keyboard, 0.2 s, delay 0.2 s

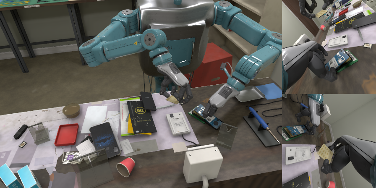R 90 493 552, -15 96 -22, 77 -3 -63, 24, tips 17 20 107, 17 74 107, 6 44 66. L 248 607 602, -14 98 11, 74 3 68, 31, tips 15 -15 109, 16 -79 109, 6 -43 75. Base. Camera 646, -3 63 77, 100 5 0

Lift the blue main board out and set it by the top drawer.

R> x15 L> f13
